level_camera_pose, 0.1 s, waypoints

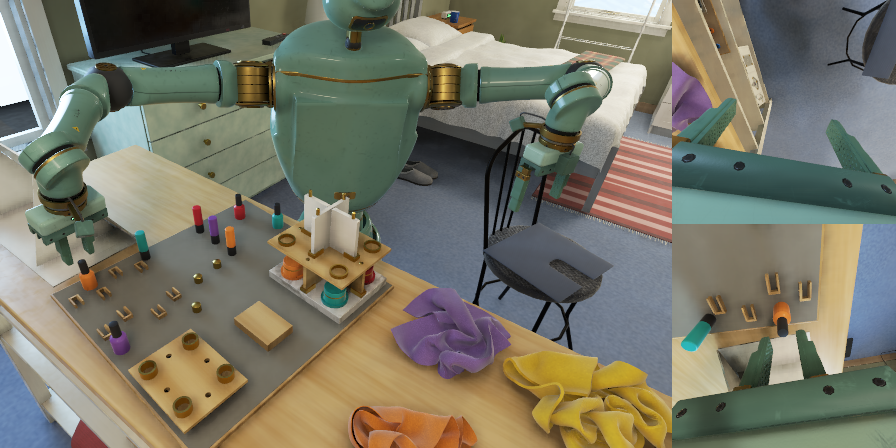R -452 539 632, -17 98 12, -56 0 -83, 30. L 430 460 761, 0 100 0, 88 0 48, 110. Camera 634, 3 58 81, 100 -5 0
R387635408483598512444500417030 L607615440500600500588500548110

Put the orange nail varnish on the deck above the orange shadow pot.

R387639408 L608615440500600500588500547110
